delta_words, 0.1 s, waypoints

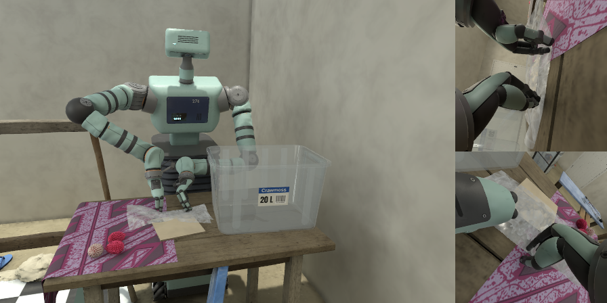R -244 494 1066, -1 97 23, 25 22 -94, 6, tips 12 25 104, 13 52 105, 5 36 63. L -141 495 1074, 38 80 -46, 32 35 88, 0, tips 11 -38 104, 19 -40 105, 3 -39 105. Camera 1109, 0 24 97, 100 -2 0

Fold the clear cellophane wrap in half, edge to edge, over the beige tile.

R right 0 tipaway 0 close 1t500500500i500500500m500500499 L right 1 away 1 tipaway 0t503490496i498508497m501504498
